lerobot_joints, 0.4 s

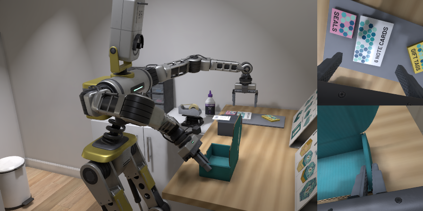R joints 100 30 -125 127 -150 74 -64, 451 -104 906, 72 2 -70, 2 -100 0, 9. L joints 105 63 -119 50 -75 83 -101, 468 577 952, 0 0 -100, 100 9 0, 106. Torso joints 406. Base. Camera 715 -1044 1450, -42 86 -29, 90 43 -4
{"right_j1.pos": 100.3, "right_j2.pos": 30.0, "right_j3.pos": -125.3, "right_j4.pos": 126.9, "right_j5.pos": -149.6, "right_j6.pos": 73.8, "right_j7.pos": -64.5, "right_grip.pos": 8, "left_j1.pos": 105.2, "left_j2.pos": 63.1, "left_j3.pos": -118.6, "left_j4.pos": 49.8, "left_j5.pos": -75.1, "left_j6.pos": 83.1, "left_j7.pos": -100.9, "left_grip.pos": 96, "t1.pos": 406.0, "forward.pos": 0.0, "left.pos": 0.0, "turn_left.pos": 0.0}

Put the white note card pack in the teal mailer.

{"right_j1.pos": 100.3, "right_j2.pos": 30.1, "right_j3.pos": -125.3, "right_j4.pos": 126.9, "right_j5.pos": -149.7, "right_j6.pos": 73.8, "right_j7.pos": -64.4, "right_grip.pos": 8, "left_j1.pos": 96.8, "left_j2.pos": 62.2, "left_j3.pos": -117.8, "left_j4.pos": 47.1, "left_j5.pos": -72.4, "left_j6.pos": 76.6, "left_j7.pos": -102.9, "left_grip.pos": 89, "t1.pos": 406.0, "forward.pos": 0.1, "left.pos": -0.1, "turn_left.pos": 0.0}
